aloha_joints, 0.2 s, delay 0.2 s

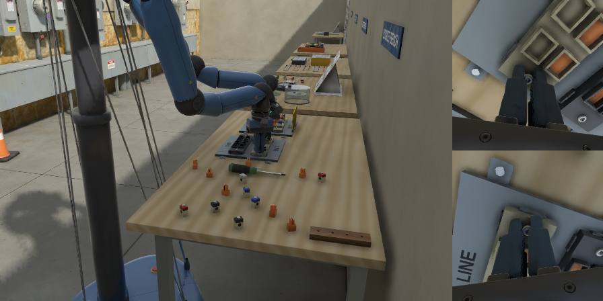R joints -19 11 83 0 -95 -67, 483 -80 37, -1 -1 -100, -100 8 1, 9. L joints -15 31 53 0 -84 100, 591 75 37, 0 0 -100, -100 9 0, 9. Torso joints 818. Base. Camera -138 -1402 564, 32 88 -34, 94 -34 0
[-0.268, 0.539, 0.928, 0.001, -1.468, 1.748, 0.10, -0.326, 0.199, 1.445, -0.003, -1.654, -1.166, 0.10, 0.818, 0.000, 0.000, 0.000]

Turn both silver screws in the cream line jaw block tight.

[-0.269, 0.536, 0.932, -0.001, -1.469, 0.875, 0.00, -0.325, 0.199, 1.447, 0.001, -1.645, -0.290, 0.01, 0.818, 0.000, 0.000, 0.000]
